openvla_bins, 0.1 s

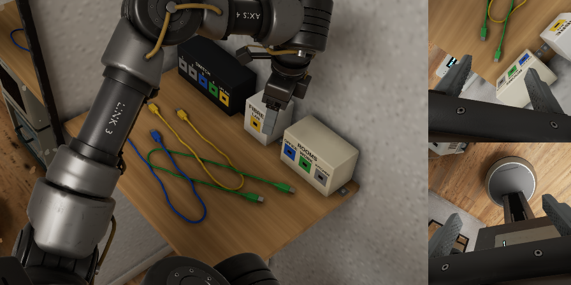R 23 280 611, -2 68 73, 2 73 -68, 110. L 120 -54 1115, -11 66 75, 39 -66 64, 73. Camera 1002, 2 -68 -73

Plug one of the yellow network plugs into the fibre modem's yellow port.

128 128 128 128 128 128 255 118 119 145 131 132 140 108
